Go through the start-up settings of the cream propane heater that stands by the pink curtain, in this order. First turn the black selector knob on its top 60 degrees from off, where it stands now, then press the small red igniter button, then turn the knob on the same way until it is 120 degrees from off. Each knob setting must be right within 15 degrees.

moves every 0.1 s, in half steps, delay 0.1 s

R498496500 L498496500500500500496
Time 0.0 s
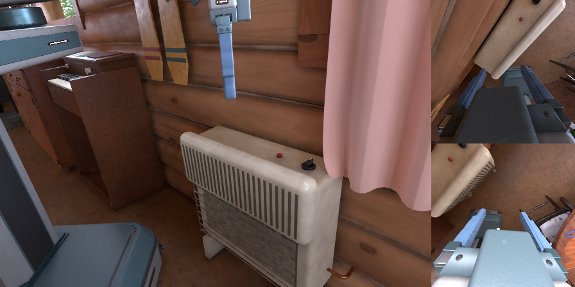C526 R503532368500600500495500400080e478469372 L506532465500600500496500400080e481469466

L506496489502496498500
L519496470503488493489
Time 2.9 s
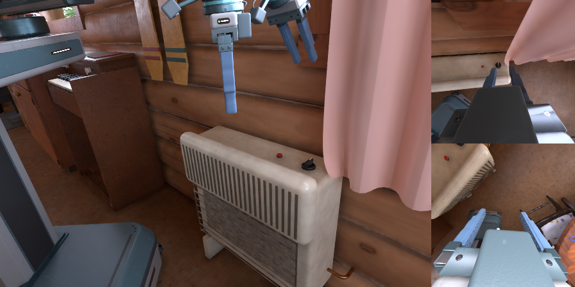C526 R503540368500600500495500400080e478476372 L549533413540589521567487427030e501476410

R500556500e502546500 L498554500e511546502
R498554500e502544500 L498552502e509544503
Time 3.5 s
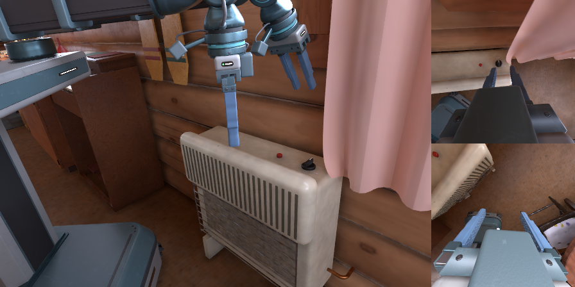C526 R503555368500600500495500400080e478491371 L549549413539590520567487427030e502491410

R498556500e502544500 L498550502e504544501
R500556500e502544500 L498550500e502544500
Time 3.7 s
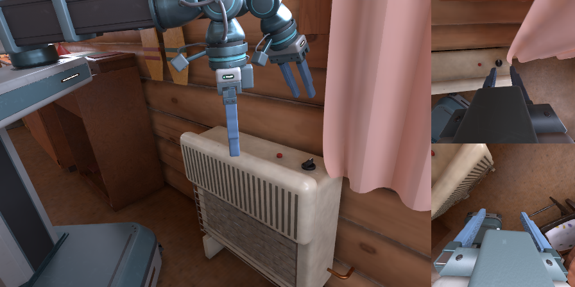C526 R503560368500600500495500400080e478496372 L549554413539590520567487427030e502496410

R498556500e502544500 L498550500e504544499
R498556500e500544500 L500552500e504544499
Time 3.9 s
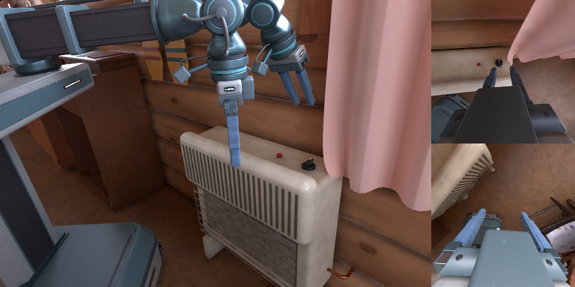C526 R503566368500600500495500400080e478503371 L549560413539590520567487427030e502503410

R498556500e500544500 L500552502e504544501
R500556500e502544500 L498552502e502544502
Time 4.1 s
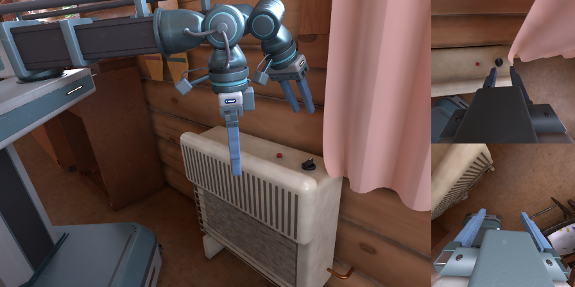C526 R503571368500600500495500400080e478508371 L549565413539590520567487427030e502508410

R498556502e500544500 L498552500e502544500
R498556502e500544500 L498550500e502544500
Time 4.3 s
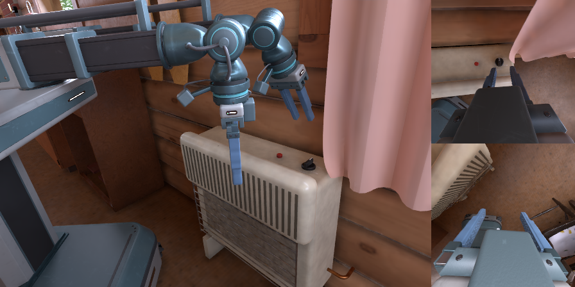C526 R503576368500600500495500400080e478513371 L549570413539590520567487427030e502513410

R498554500e500546500 L498550500e502546500
R500554500e502544500 L498548500e500544500
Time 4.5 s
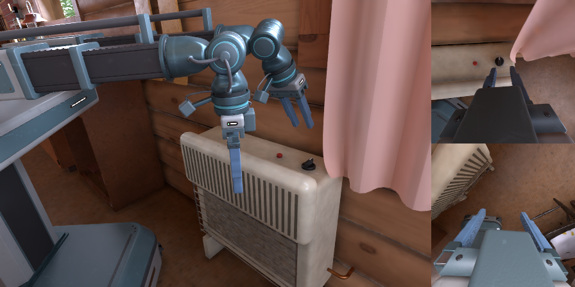C526 R503581368500600500495500400080e478518372 L549575413539590520567487427030e502518410

R498554500e500544500 L498550500e502544500
R498554500e500544500 L498550500e504544499
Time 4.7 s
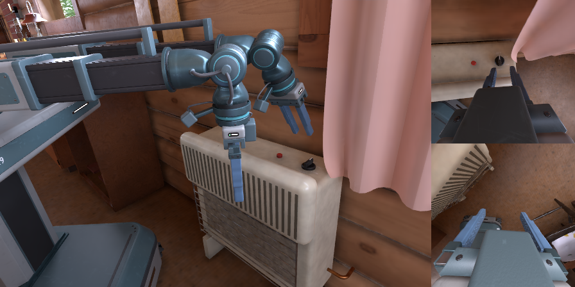C526 R503585368500600500495500400080e478521371 L549578413539590520567487427030e502521410

R498554500e500546500 L500550500e504546499
R500554500e502544500 L500550500e504544499
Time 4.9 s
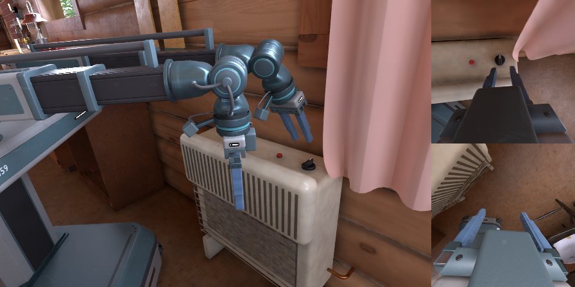C526 R503590368500600500495500400080e478526371 L549583413539590520567487427030e502526410

R498554500e500544500 L498550500e502544500
R498554500e500544500 L498550500e502544502
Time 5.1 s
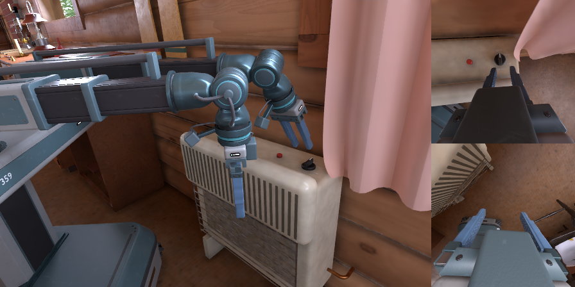C526 R503596368500600500495500400080e478533371 L549590413539590520567487427030e502533410

R498552502e500544500 L498548500e502544500
R500548502e502544500 L498544500e498544498
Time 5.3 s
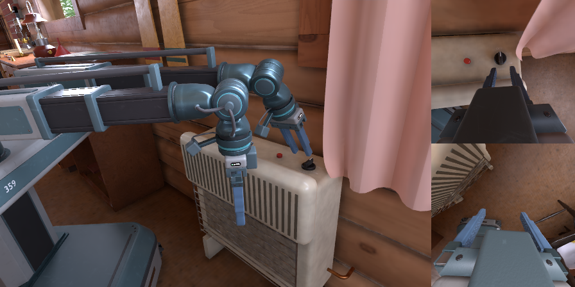C526 R503601368500600500495500400080e478538371 L549595413539590520567487427030e502538410

R500538500e500542500 L498536502e495542497
R498526500e500530500 L498524500e498530498
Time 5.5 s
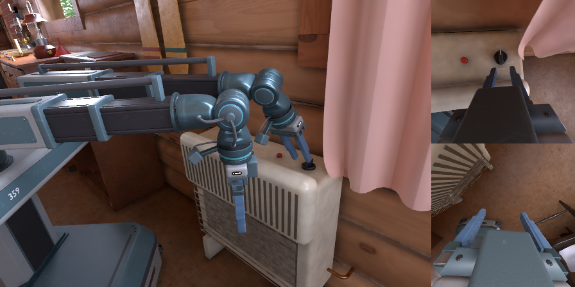C526 R503605368500600500495500400080e478541372 L549598413540589521567487427030e501541410

R498514500e500518500 L498512500e500518500
L500502500
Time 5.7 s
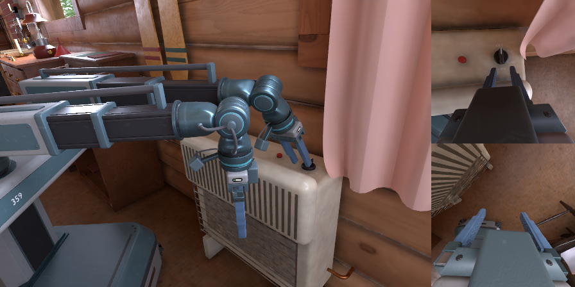C526 R503608368500600500495500400080e478544371 L549601413540589521567487427030e501544410

hold
hold
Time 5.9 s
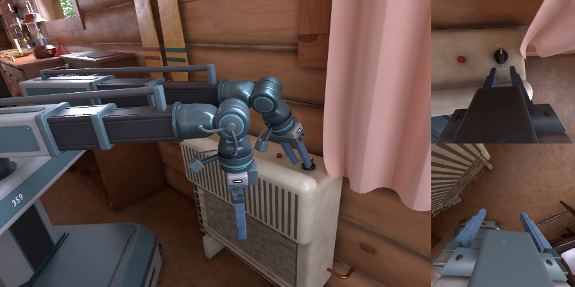C526 R503608368500600500495500400080e478545371 L549601413540589521567487427030e501545410

hold
L508502509497500505500
L520506519495500509500
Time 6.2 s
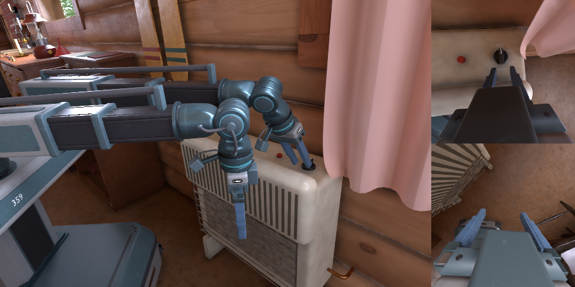C526 R503608368500600500495500400080e478545371 L549601413540589521567487427030e502545411

L527508524494500511500
L524508522494502511470
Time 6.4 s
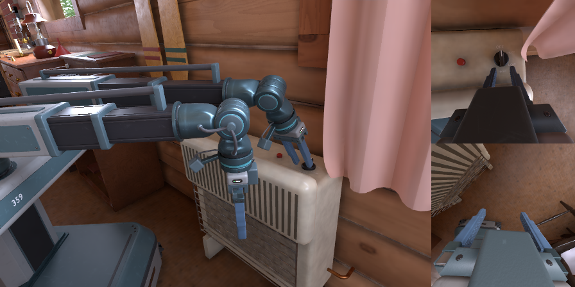C526 R503608368500600500495500400080e478545371 L551602415537591520568488427030e505545412

L520504519
L512500512499500504500
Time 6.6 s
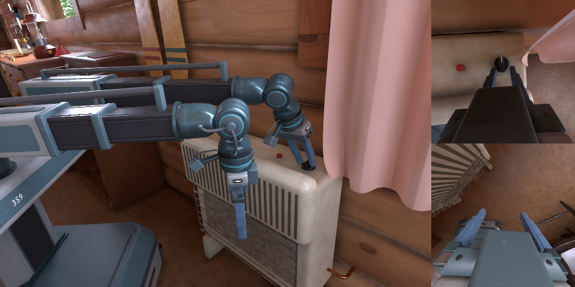C526 R503608368500600500495500400080e478545371 L554603417533593517568489427030e510545415

L503498506
L501496504500502500500
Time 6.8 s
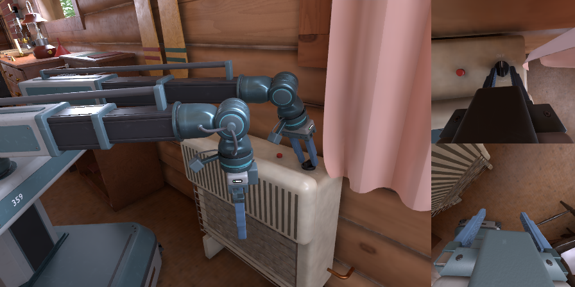C526 R503608368500600500495500400080e478545371 L556604419532593517568490427025e512545417

L498496500502512500500
L502496500502522500500
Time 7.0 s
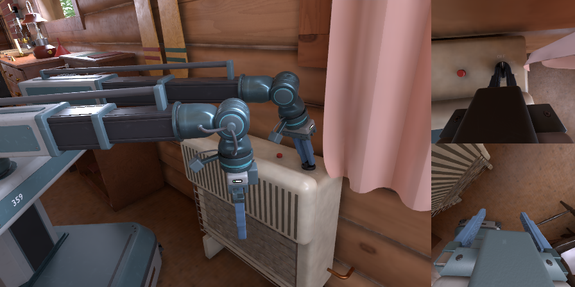C526 R503608368500600500495500400080e478545371 L555604419531594517567490427011e512545417

L502496500504532499500
L502496500504538501500
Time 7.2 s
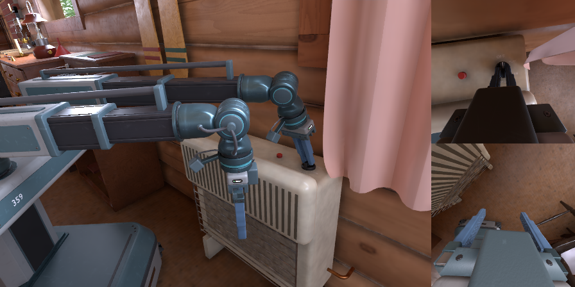C526 R503608368500600500495500400080e478545371 L555604419532594514559492420010e511545419

L502496500504540501500
L502496498504540499500
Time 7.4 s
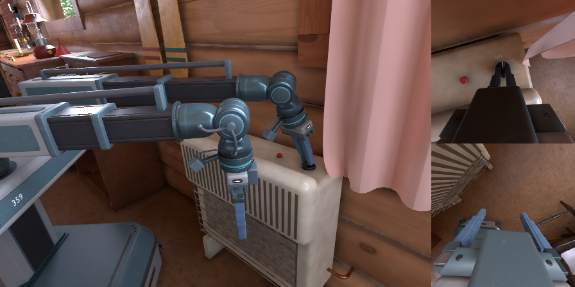C526 R503608368500600500495500400080e478545371 L555604419533594512551494414010e511545420

L502496498504540499500
L502496498504540499500
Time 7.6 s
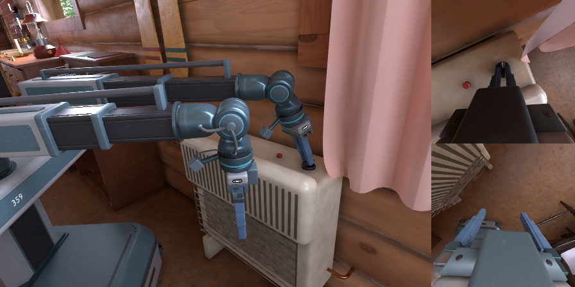C526 R503608368500600500495500400080e478545371 L555604419534594508534496406010e510545422

L502496498504540499500
L502496498506540499500
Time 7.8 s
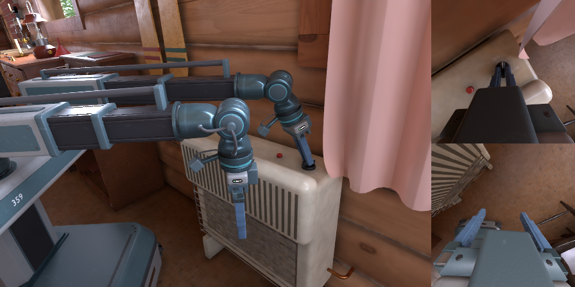C526 R503608368500600500495500400080e478545371 L555604419535594505520497402010e510545424

L502496498506540497500
L502496498504540497500
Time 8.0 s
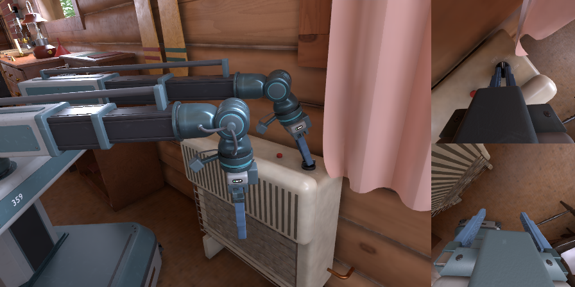C526 R503608368500600500495500400080e478545371 L555604419535594502510499400010e510545425

L502494498504540497500
L502494498506540497500
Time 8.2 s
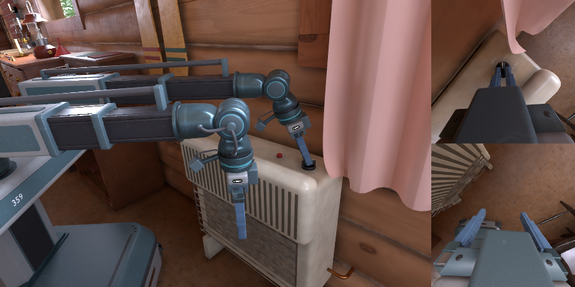C526 R503608368500600500495500400080e478545371 L555604419535594497492500400010e510545428

L502494498506534497500
L502494498506528497500
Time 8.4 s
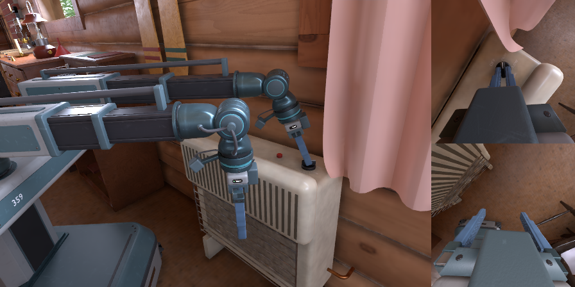C526 R503608368500600500495500400080e478545371 L555604419535594494478502402010e510545430

L502496498504516497500
hold
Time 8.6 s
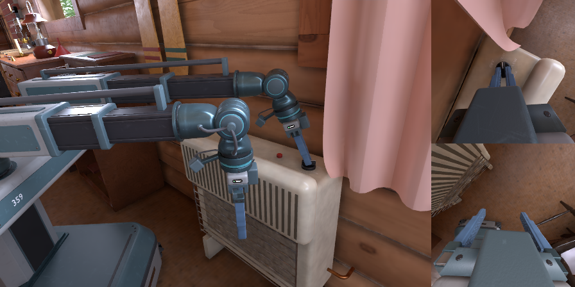C526 R503608368500600500495500400080e478545371 L555604419534594492470503405010e510545431

hold
L500496498502500498512
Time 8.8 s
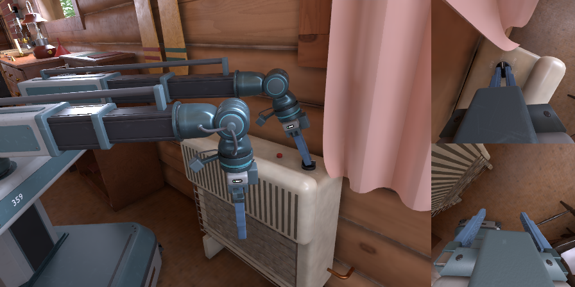C526 R503608368500600500495500400080e478545371 L555604419534594492469503405010e510545431

hold
L496494499
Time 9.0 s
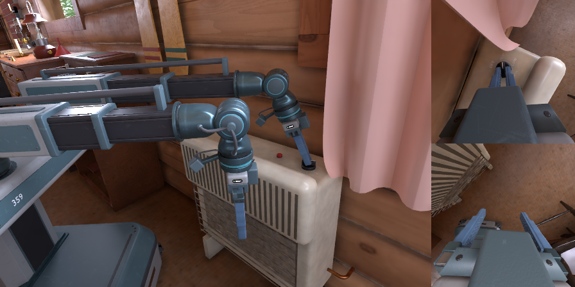C526 R503608368500600500495500400080e478545371 L555604419534594492469503405017e510545431

L488494502501500496500
L475490508499500492500
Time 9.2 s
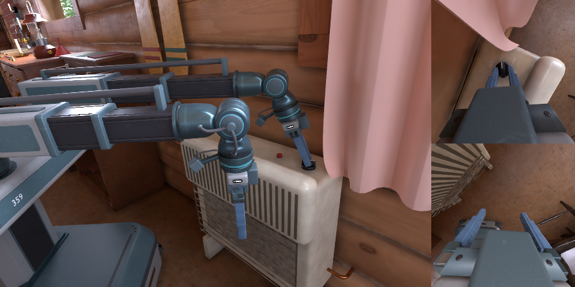C526 R503608368500600500495500400080e478545371 L555604419535593492469504405022e509545430

L460488515498500490478
L449490531499500492500
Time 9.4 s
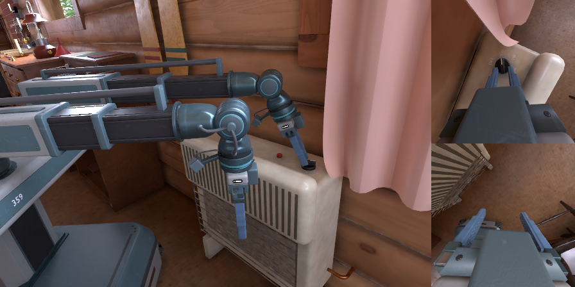C526 R503608368500600500495500400080e478545371 L551603420538592492469504405022e502545432

L447492546499502494500
L455494559
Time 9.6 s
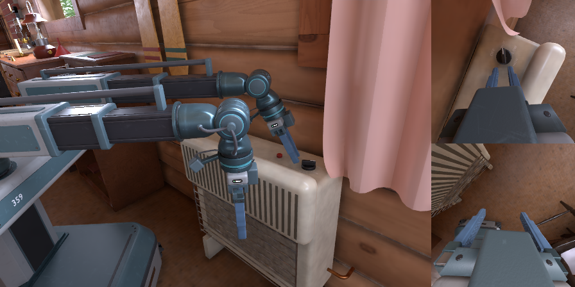C526 R503608368500600500495500400080e478545371 L547602424540591491469505405014e499545434

L468498562500500500500
L481502552501498506500
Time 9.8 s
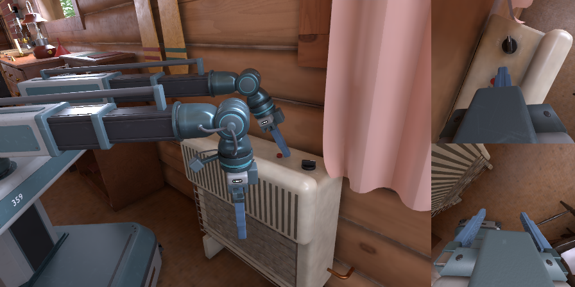C526 R503608368500600500495500400080e478545371 L542602430541591491469505405000e493545440

L486504537501500508500
L493502519
